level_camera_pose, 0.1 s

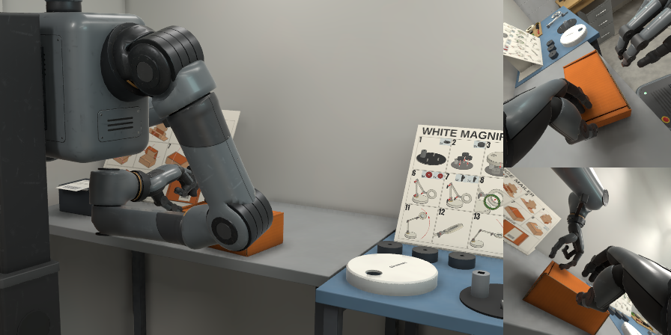R -151 375 1569, 50 71 50, 48 -70 52, 31, tips 17 23 123, 26 71 125, 6 70 124, -13 40 67. L -120 394 1712, -25 97 -1, -85 -22 47, 31, tips 17 -25 123, 26 -72 124, 6 -73 124, -13 -40 65. Base. Camera 494, 0 19 98, 100 -1 0
R462594642550571550548430552031t500500500i500500500m500500500r500500500 L470599678475597499415478547031t500500500i500500500m500500500r500500500 B500500500

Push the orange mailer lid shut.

R462594642550571550548430552032i500500499m500500501r500500501 L467594680476597499413479545037t500506501i500497501m500498501r500500502
